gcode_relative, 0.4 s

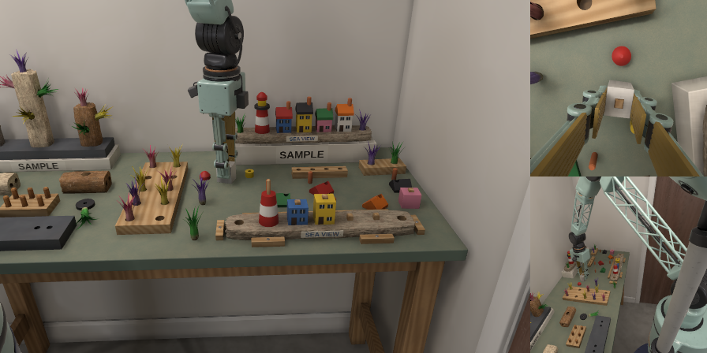R 757 182 43, 1 1 -100, 91 41 1, 35. Base. Camera 55 -567 544, 67 58 -46, 66 -76 -1

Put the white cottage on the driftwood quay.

G91 G1 X0.3 Y-1.0 Z7.1 A0.0 B0.0 C-0.5 S0.0
